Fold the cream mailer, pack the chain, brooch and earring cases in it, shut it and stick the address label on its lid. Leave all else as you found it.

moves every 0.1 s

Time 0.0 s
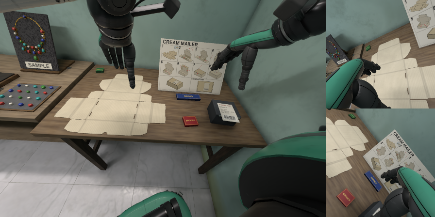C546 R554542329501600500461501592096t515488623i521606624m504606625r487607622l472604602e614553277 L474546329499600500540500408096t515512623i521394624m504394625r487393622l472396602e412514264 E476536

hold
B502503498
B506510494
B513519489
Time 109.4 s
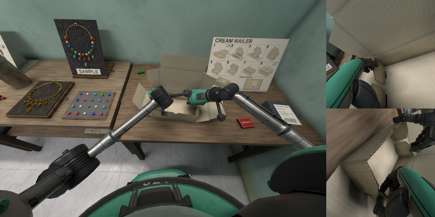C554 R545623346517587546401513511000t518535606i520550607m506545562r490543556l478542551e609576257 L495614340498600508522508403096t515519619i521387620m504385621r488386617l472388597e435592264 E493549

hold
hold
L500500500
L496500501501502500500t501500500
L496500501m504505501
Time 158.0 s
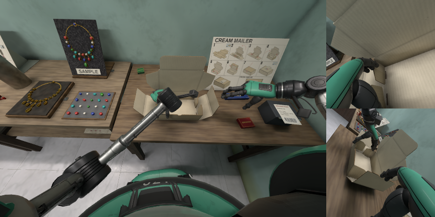C554 R583598330475595521412469535096t515488623i524606624m506606625r490540566l478539560e614572233 L499613336498600507530507405096t516521618i521387620m504385620r488386617l472388597e444596259 E493549

hold
Li501501500
Li503485492
Li504484491
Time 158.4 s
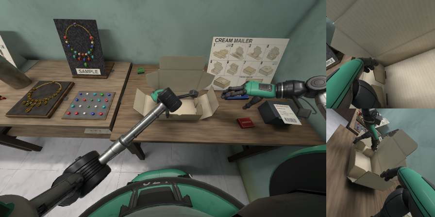C554 R583598330475595521412469535096t515488623i524606624m506606625r490540566l478539560e614572233 L499613336498600507530507405096t517519619i522383618m504385620r488386617l472388597e444596259 E493549

Li503485491
Lt499499501i502489491
Lm500509503
hold
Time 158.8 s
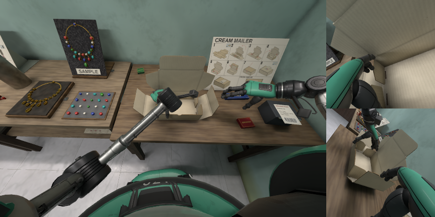C554 R583598330475595521412469535096t515488623i524606624m506606625r490540566l478539560e614572233 L499613336498600507530507405096t516521619i525365606m504385620r488386617l472388597e444596259 E493549

Lt500496501
hold
hold
hold
hold
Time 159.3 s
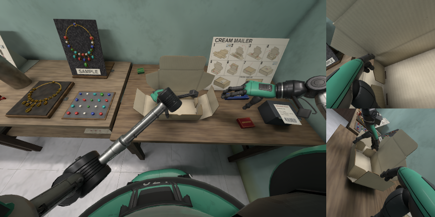C554 R583598330475595521412469535096t515488623i524606624m506606625r490540566l478539560e614572233 L499613336498600507530507405096t517520618i525364605m504385620r488386617l472388597e444596259 E493549

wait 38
Li501496495
Li501495494
hold
hold
hold
Li500500501
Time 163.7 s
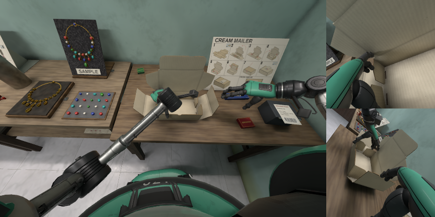C554 R583598330475595521412469535096t515488623i524606624m506606625r490540566l478539560e614572233 L499613336498600507530507405096t517520618i526360600m504384620r488386617l472388597e444596259 E493549

Li500501502
hold
hold
Li500498497
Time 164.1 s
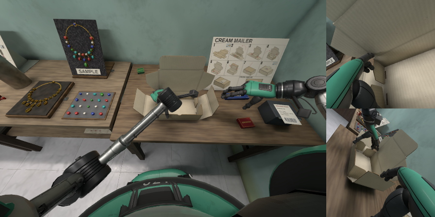C554 R583598330475595521412469535096t515488623i524606624m506606625r490540566l478539560e614572233 L499613336498600507530507405096t517520618i526361602m504385621r488386617l472388597e444596259 E493549

hold
Li500498498
Li500498498
Li501497497
Li501496496
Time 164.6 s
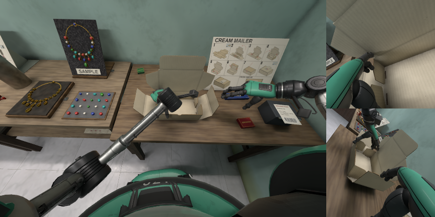C554 R583598330475595521412469535096t515488623i524606624m506606625r490540566l478539560e614572233 L499613336498600507530507405096t516520618i526360600m504384620r488386617l472388597e444596259 E493549

hold
hold
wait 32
Li500499498
Li500498497
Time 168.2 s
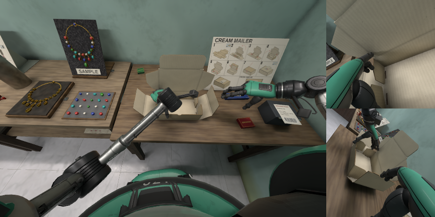C554 R583598330475595521412469535096t515488623i524606624m506606625r490540566l478539560e614572233 L499613336498600507530507405096t516520618i526359600m504384621r488386617l472388597e444596259 E493549

Li501497496
Li501499500
Li500503504
Li500505506
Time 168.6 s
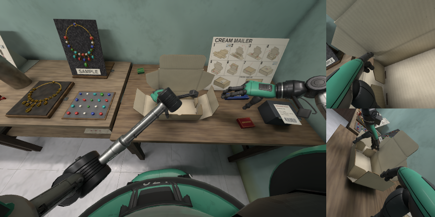C554 R583598330475595521412469535096t515488623i524606624m506606625r490540566l478539560e614572233 L499613336498600507530507405096t516520618i526359600m504384621r488386617l472388597e444596259 E493549

hold
Li500497496
hold
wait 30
L499507500495500499500
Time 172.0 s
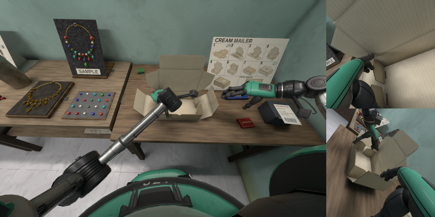C554 R583598330475595521412469535096t515488623i524606624m506606625r490540566l478539560e614572233 L499613336498600507530507405096t516520618i526361602m504385621r488386617l472388597e444596259 E493549

L499508500494500498500
L499509500493500498500
L499510500
L499511501494500499500t500498501
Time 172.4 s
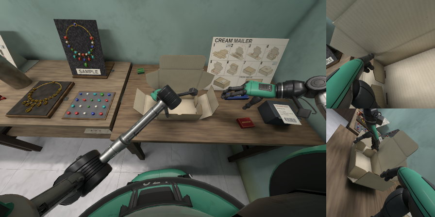C554 R583598330475595521412469535096t515488623i524606624m506606625r490540566l478539560e614572233 L499613336499600504530504405096t516519619i526361602m503384620r488386617l472388597e445595260 E493549

L499511502
hold
Lt500497501i501495494
hold
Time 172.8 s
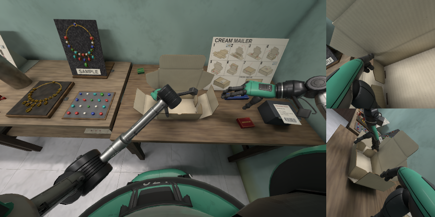C554 R583598330475595521412469535096t515488623i524606624m506606625r490540566l478539560e614572233 L499613337499600504530504405096t516519619i526361602m503385620r488386617l472388597e445595261 E493549

hold
hold
Li501495494
Li502495494
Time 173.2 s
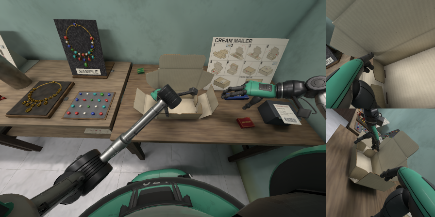C554 R583598330475595521412469535096t515488623i524606624m506606625r490540566l478539560e614572233 L499613337499600504530504405096t516519619i526358600m503383619r488386617l472388597e445595261 E493549

Li502495494
Li502496494m500512504
Lm500513504
hold
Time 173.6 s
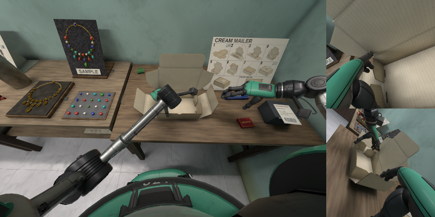C554 R583598330475595521412469535096t515488623i524606624m506606625r490540566l478539560e614572233 L499613337499600504530504405096t516519619i527356597m504381619r488386617l472388597e445595261 E493549

Li499502502
Li499501501
hold
Li500498498
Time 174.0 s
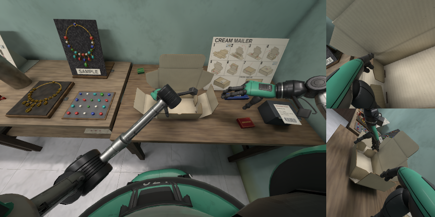C554 R583598330475595521412469535096t515488623i524606624m506606625r490540566l478539560e614572233 L499613337499600504530504405096t516519618i526360601m504382619r488386617l472388597e445595261 E493549

hold
Lm500512504
hold
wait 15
Lt484503498
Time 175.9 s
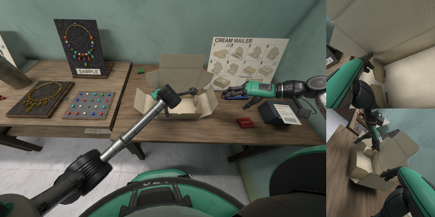C554 R583598330475595521412469535096t515488623i524606624m506606625r490540566l478539560e614572233 L499613337499600504530504405096t516519619i526358599m504382619r488386617l472388597e445595261 E493549

Lt484502499
Lt490501499
Lt502499501m499512504
Lt505501501
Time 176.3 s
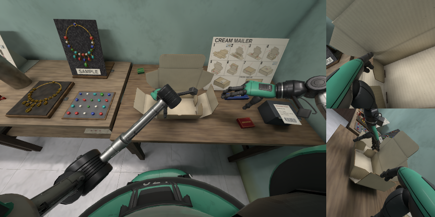C554 R583598330475595521412469535096t515488623i524606624m506606625r490540566l478539560e614572233 L499613337499600504530504405096t504522617i526358599m504382619r488386617l472388597e445595261 E493549

Lt504500501m498513504
Lt502502500m497513504
hold
hold
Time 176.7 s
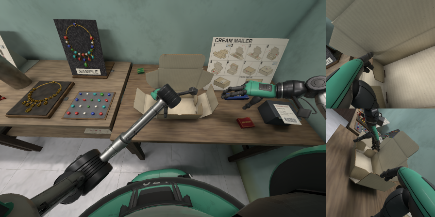C554 R583598330475595521412469535096t515488623i524606624m506606625r490540566l478539560e614572233 L499613337499600503529504404096t505522618i526358599m502382619r488386617l472388597e445595261 E493549

hold
R500500501 Lt501500500i501500499
Lt496498500i502499499
Lt493498499
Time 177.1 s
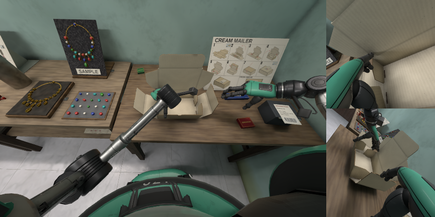C554 R583598330475595521412469535096t515488623i524606624m506606625r490540566l478539560e614572233 L499613337499600504529504404096t504523617i526359600m502382619r488386617l472388597e445595261 E493549

Li500498498
hold
Lt501499501i499498498
hold
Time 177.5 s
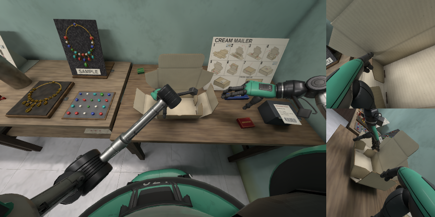C554 R583598330475595521412469535096t515488623i524606624m506606625r490540566l478539560e614572233 L499613337499600504529504404096t499523616i526358599m501382619r488386617l472388597e445595261 E493549

hold
hold
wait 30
Lt517494505i501500499
hold
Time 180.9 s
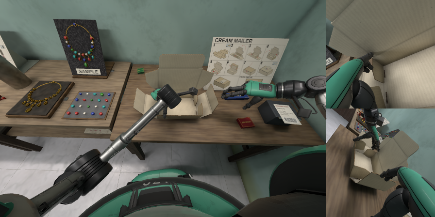C554 R583598330475595521412469535096t515488623i524606624m506606625r490540566l478539560e614572233 L499613337499600504529504404096t503523617i526358599m502382619r488386617l472388597e445595261 E493549

Lt515494505i501499498
Lt509496502i500498497
Lt507498501m499513504
Lt504498501m500513504
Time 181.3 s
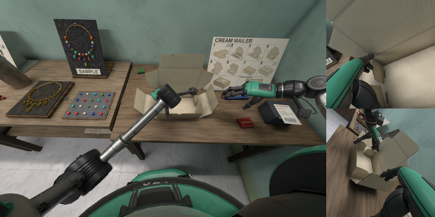C554 R583598330475595521412469535096t515488623i524606624m506606625r490540566l478539560e614572233 L499613337499600504529504404096t516521620i526360601m502382619r488386617l472388597e445595261 E493549

Lt499497501i500497497m501513504
hold
hold
hold
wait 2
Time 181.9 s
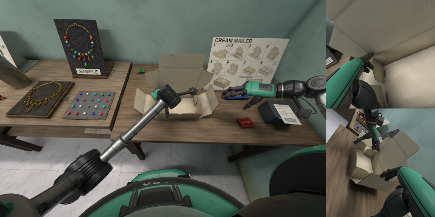C554 R583598330475595521412469535096t515488623i524606624m506606625r490540566l478539560e614572233 L499613337499600504529504405096t516521619i526358599m503382619r488386617l472388597e445595261 E493549

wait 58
Lt511501500
Lt511497502i500499499
Lt511497502i500498498
Lt509495502i500497496
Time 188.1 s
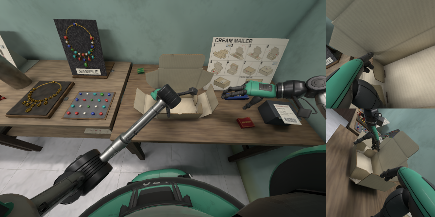C554 R583598330475595521412469535096t515488623i524606624m506606625r490540566l478539560e614572233 L499613337499600504529504404096t523522619i526358599m503382619r488386617l472388597e445595261 E493549

Lt502496502i500496495m500513504
Lt497497501i501495493m501514504
Lt495497501
hold
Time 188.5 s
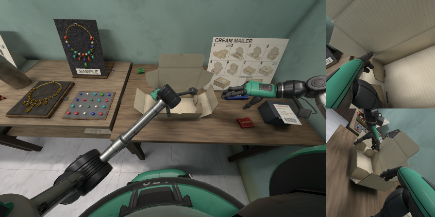C554 R583598330475595521412469535096t515488623i524606624m506606625r490540566l478539560e614572233 L499613337499600504529504404096t523521620i526357597m504382618r488386617l472388597e445595261 E493549

hold
hold
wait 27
L501510500496498499500
L502511501496495499500
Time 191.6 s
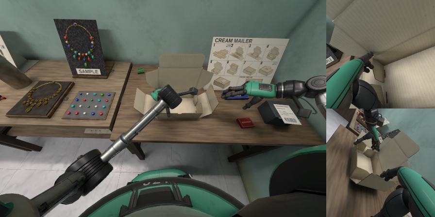C554 R583598330475595521412469535096t515488623i524606624m506606625r490540566l478539560e614572233 L500613337499600504532505405096t521521619i527357597m504382618r488386617l472388597e445595261 E493549

L503511501496493499500e507498503
L503511502496493499500e505496505
L503512502497493499500e504496506
L502512502497493499500e504496505
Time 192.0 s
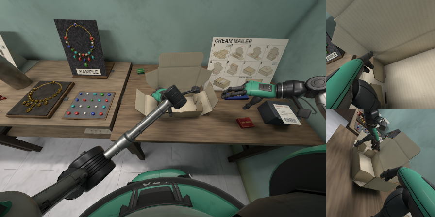C554 R583598330475595521412469535096t515488623i524606624m506606625r490540566l478539560e614572233 L501613338498600506541507409096t519521619i527356597m505382618r488386617l472388597e447594263 E493549

Le503498503
L500511500
hold
hold
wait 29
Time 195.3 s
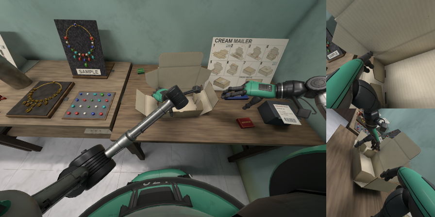C554 R583598330475595521412469535096t515488623i524606624m506606625r490540566l478539560e614572233 L501614338498600507543507410096t519521619i527356596m505382618r488386617l472388597e448593264 E493549

R499505509500498502500t500509501i500492501m500496500
R498509517501496505500t500514501i500486501m500490500
R497511521501496506500t500515501i500486501m500488500
R497511520501496505500t499512500i500488500m500488500
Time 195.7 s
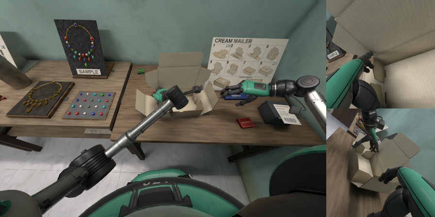C554 R581602336468592521412463530074t516503624i524591625m506595625r490540566l478539560e614573239 L501614338498600507543507410096t519521619i527355596m505381618r488386617l472388597e448593264 E493549

R497510520502496505500t499513500i500488500m500488500
R497510520502496505500t500507500i500489500m500488500
R496511520502496505500t500506500i500495500m500488500
R496511519502496505500i500496500m500495500
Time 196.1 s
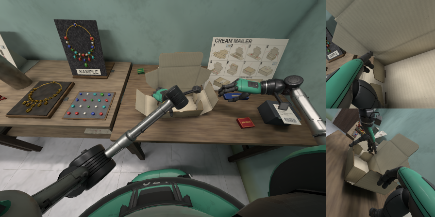C554 R580605343461589521413456524052t515513624i524579625m506581625r490540566l478539560e611575249 L501614338498600507543507410096t519521619i527355596m505381618r488386617l472388597e448593264 E493549

R496510517501497505500t500503500m500496500
R495509515501497504500t500501500
R493508511501497504500t501511498i500494499m500493498r500500498l500500498
R491506506501497503500t500502500i500498500m500499500r499500500l501500500
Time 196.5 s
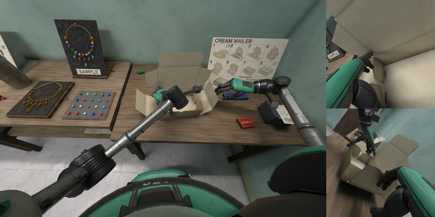C554 R577609349453586520416449518039t515520624i524574625m506574624r490540565l478539559e607577257 L501614338498600507543507410096t519521619i527355596m505381618r488386617l472388597e448593264 E493549

R490503503501497502500i500501500r500500501
R490500502500497502500r500500501l500500501
R491498501500497502500
R490497501500497502500t500499500
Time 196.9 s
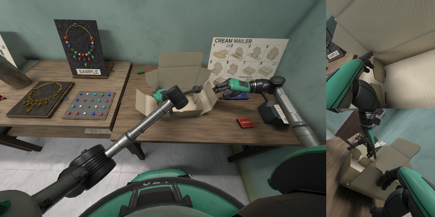C554 R573608349449584519417447514044t515517624i524576625m506576625r490540566l478539560e605579259 L501614338498600507543507410096t519521619i527355596m505381618r488386617l472388597e448593264 E493549

R490497501500497502500
R490498501500497502500
R490498501500496502500
R491498501
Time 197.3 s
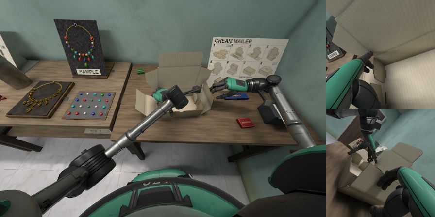C554 R568607349446583516418444509044t515517624i523576625m506576625r490540566l478539560e604579261 L501614338498600507543507410096t519521619i527355596m505381618r488386617l472388597e448593264 E493549

R495499502500498501500
R498500501
Re503497500
hold
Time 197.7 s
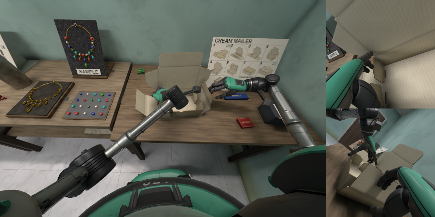C554 R567606349445582516418444508044t515517624i523576625m506576625r490540566l478539560e604579261 L501614338498600507543507410096t519521619i527355596m505381618r488386617l472388597e448593264 E493549

hold
R500501502
hold
R496502501500498502500
R488503499501495507500
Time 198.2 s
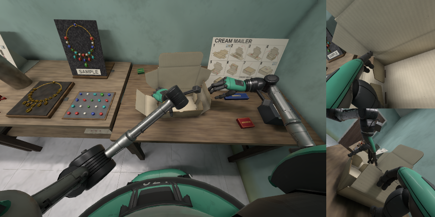C554 R566607348443581515419442507044t515517624i523576625m506576625r490540566l478539560e603579262 L501614338498600507543507410096t519521619i527355596m505381618r488386617l472388597e448593264 E493549

R482504498501493509500
R480505498500492507500
R480505498499493505500
R480505498499495503500
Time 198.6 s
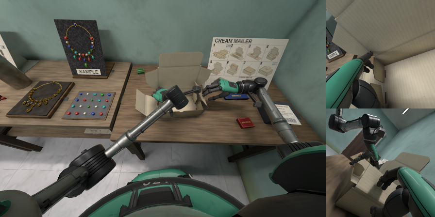C554 R557608347434574509425434498044t515517624i523576625m506576625r490540566l478539560e598582265 L501614338498600507543507410096t519521619i527355596m505381618r488386617l472388597e448593264 E493549

R480505498500497501500
R480504497500497500500i501501501
R481507498499497500500
R484511502498497500500
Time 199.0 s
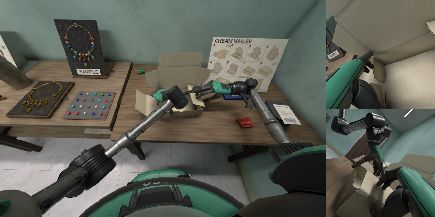C554 R549610345433574505426433495045t515517624i524577626m506576625r490540566l478539560e595584266 L501614339498600507543507410096t519521619i527355596m505381618r488386617l472388597e448593264 E493549

R489510504498498500500
R494506503
R497504501499500499500
R498503501t500502500i499500499
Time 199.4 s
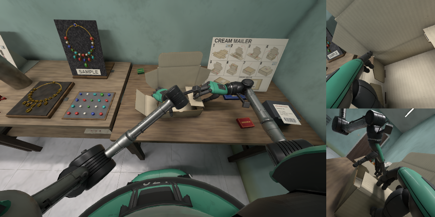C554 R548612346433574503425434495047t515515624i524577626m506577625r490540566l478539560e594584268 L501614339497600507543507410096t519521619i526355595m505381618r488386617l472388597e447593264 E493549

hold
R497506504500500497500i499499499
R496512507500500490500t501503500i500499500
R495514509501500485500t500504500m500498500
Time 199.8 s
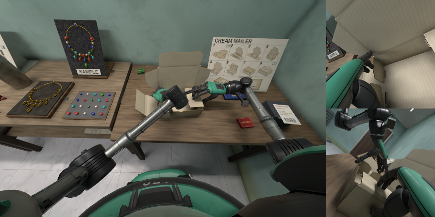C554 R547614347441580503420441495047t515516624i524577625m506578625r490540566l478539560e594584269 L501614339498600507543507410096t519521619i527355595m505381618r488386617l472388597e448593264 E493549

R494513508503501484500t500508499i500497500m500495499r500500498l501501498
R494510506505502484500t500506499r500500497l501500497
R494509505505503484500t499506499i500495499m500495499r500500497l501500497
R494508505505502485500t499504500i500497500m500497500r500500497l500500498 Li500505507
